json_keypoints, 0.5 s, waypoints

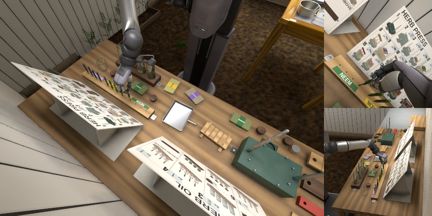R 627 -67 107, 0 0 -100, 100 0 0, 2, tips 13 32 105, 20 48 105, 5 46 105, -8 34 52. Base. Camera 863 277 652, -40 -28 -87, -58 82 0
{"arm": {"points": [627.1, -67.6, 227.3, 616.0, -67.1, 107.4, 638.0, -67.1, 107.3], "thumb": [12.6, 32.3, 104.6], "index": [20.0, 48.4, 105.4], "middle": [5.3, 45.6, 105.1], "ring": [-8.3, 33.9, 52.1]}, "base": [0.0, 0.0, 0.000]}

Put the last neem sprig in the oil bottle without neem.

{"arm": {"points": [589.5, -110.5, 328.1, 579.3, -110.1, 208.1, 599.3, -110.1, 208.1], "thumb": [12.8, 37.6, 102.7], "index": [19.3, 45.1, 104.4], "middle": [5.3, 43.6, 104.3], "ring": [-8.3, 34.9, 51.1]}, "base": [0.0, 0.1, 0.000]}
